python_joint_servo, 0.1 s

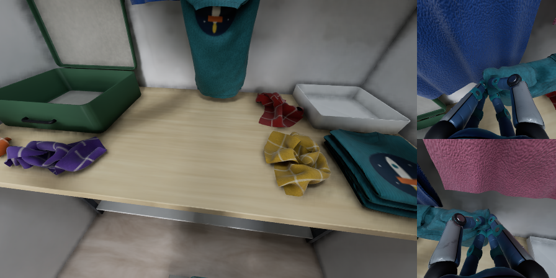R joints 89 32 -76 65 -147 47 25, 751 -91 1207, 92 13 -38, -17 -74 -65, 5, tips 0 -13 119, 11 0 129, 0 6 128, -1 0 125. L joints 80 39 -63 69 -143 42 -2, 759 164 1205, 91 -18 -38, 5 -85 53, 3, tips 0 13 118, 5 0 127, 0 -4 127, -5 0 122. Torso joints 544. Base. Head 5 42. Camera 160 8 1145, 74 7 -67, 9 -100 0
right.servo_j([1.547, 0.551, -1.321, 1.140, -2.558, 0.816, 0.429])
right.gripper.move(0.005)
right.move_thumb(0.000, -0.013, 0.119)
right.move_index(0.011, 0.000, 0.129)
right.move_middle(0.000, 0.006, 0.128)
right.move_ring(-0.001, 0.000, 0.125)
left.servo_j([1.389, 0.688, -1.105, 1.196, -2.497, 0.735, -0.039])
left.gripper.move(0.003)
left.move_thumb(0.000, 0.013, 0.118)
left.move_index(0.005, 0.000, 0.127)
left.move_middle(0.000, -0.004, 0.127)
left.move_ring(-0.005, 0.000, 0.122)
torso.move(0.544)
base.move(0.000, 0.000, 0.000)
head.move(0.089, 0.732)

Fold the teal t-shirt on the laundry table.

right.servo_j([1.514, 0.560, -1.326, 1.193, -2.575, 0.845, 0.456])
right.gripper.move(0.000)
right.move_thumb(0.000, 0.004, 0.107)
right.move_index(-0.042, 0.000, 0.083)
right.move_middle(0.000, -0.043, 0.082)
right.move_ring(0.041, 0.000, 0.085)
left.servo_j([1.347, 0.699, -1.107, 1.253, -2.528, 0.758, -0.004])
left.gripper.move(0.000)
left.move_thumb(0.000, -0.003, 0.107)
left.move_index(-0.042, 0.000, 0.084)
left.move_middle(0.000, 0.043, 0.084)
left.move_ring(0.030, 0.000, 0.088)
base.move(0.000, 0.000, 0.001)
head.move(0.088, 0.730)
